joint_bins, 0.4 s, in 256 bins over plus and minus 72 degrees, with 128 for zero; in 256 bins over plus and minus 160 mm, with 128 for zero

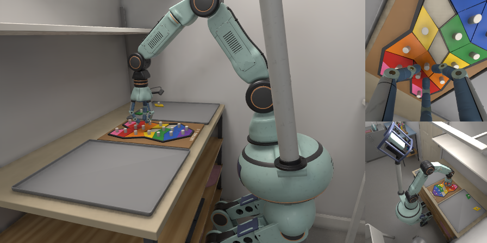R joints 3 16 104 0 47 -105, 461 -25 64, 4 -1 -100, -20 98 -1, 27, tips 0 -21 146, 18 11 146, -19 11 146. Torso joints 154. Base. Camera -13 917 404, 28 -90 -33, -96 -28 -4

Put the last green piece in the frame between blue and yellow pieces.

128 127 127 128 129 128 49 128 128 128 128 128 128 128 128 128 128 128 128 128
